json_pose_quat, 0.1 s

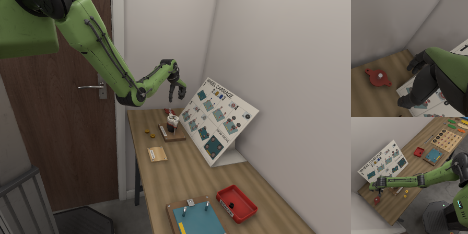R 620 -284 134, -1 0 -100, 93 -36 -1, 66, tips 15 6 125, 24 87 125, 7 87 125, -10 40 66. Base. Camera -287 -607 533, 83 28 -47, 38 -92 12
{"arm": {"position": [0.620, -0.284, 0.134], "rotation": [0.002, -0.824, -0.566, 0.004], "gripper": 0.066, "thumb": [0.015, 0.006, 0.125], "index": [0.024, 0.087, 0.125], "middle": [0.007, 0.087, 0.125], "ring": [-0.010, 0.040, 0.066]}, "base": [0.000, 0.000, 0.000]}

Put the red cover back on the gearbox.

{"arm": {"position": [0.651, -0.272, 0.118], "rotation": [-0.001, -0.807, -0.591, -0.001], "gripper": 0.067, "thumb": [0.015, 0.005, 0.125], "ring": [-0.010, 0.041, 0.066]}}
